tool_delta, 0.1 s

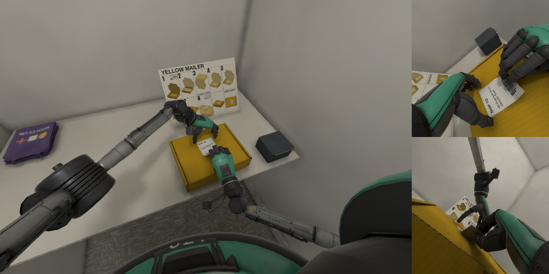R 33 529 356, -18 50 85, -27 -86 44, 0, tips 16 46 121, 21 56 124, 4 57 126, -13 51 121, -28 54 109. L -1 531 439, 0 100 -1, -93 -1 -38, 82, tips 15 1 125, 21 -94 126, 4 -98 126, -12 -96 122, -27 -95 107. Base. Head -11 49. Camera 626, 0 76 64, 100 0 0

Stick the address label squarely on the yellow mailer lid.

R500499501500500500500t501508497i499490496m500496498r500500500l500500500 L504500500500500500494t500497500i500504500m500505500r500504500l500503501 B500500500
